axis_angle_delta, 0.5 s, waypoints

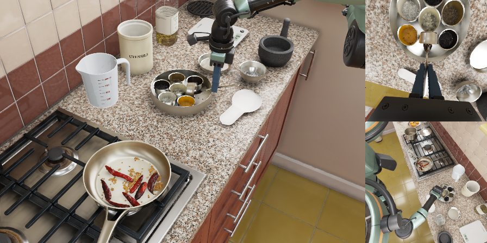R 443 -83 64, 2 0 -100, 40 -92 0, 8. Camera -25 714 772, 43 -59 -68, -79 -61 3

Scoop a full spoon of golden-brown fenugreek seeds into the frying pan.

position: -2.4 -1.1 -0.1; rotation: 0.42 -0.91 0.00 14.8; gripper: 0.0
